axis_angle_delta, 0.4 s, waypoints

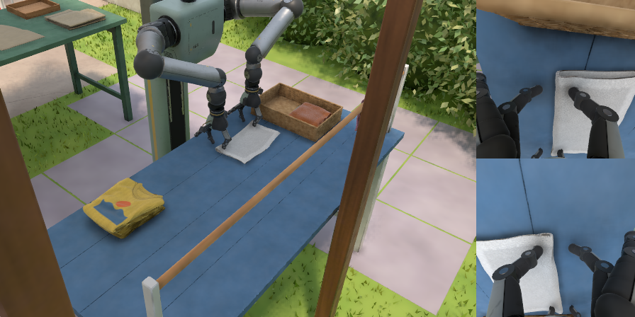R 402 -231 808, 0 5 -100, -100 0 0, 41, tips 0 -30 145, 23 102 130, 0 29 147, -23 102 130. L 401 -8 807, 0 -5 -100, 100 0 0, 42, tips 0 30 145, 23 -102 129, 0 -29 147, -23 -103 129. Base. Camera 1361 -1428 1908, -46 65 -61, 80 60 3

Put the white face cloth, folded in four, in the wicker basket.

right position: 0.0 0.0 0.7; rotation: 0.02 0.04 1.00 2.6; gripper: 5.0; thumb: 0.0 -0.5 0.0; index: 0.0 0.0 0.0; middle: 0.0 0.5 0.0; ring: 0.0 0.0 0.0
left position: 0.0 0.0 0.5; rotation: -0.07 0.04 1.00 2.6; gripper: 5.0; thumb: 0.0 0.4 0.0; index: 0.0 0.0 0.0; middle: 0.0 -0.4 0.0; ring: 0.0 0.0 0.0
base: 0.0 0.0 0.0
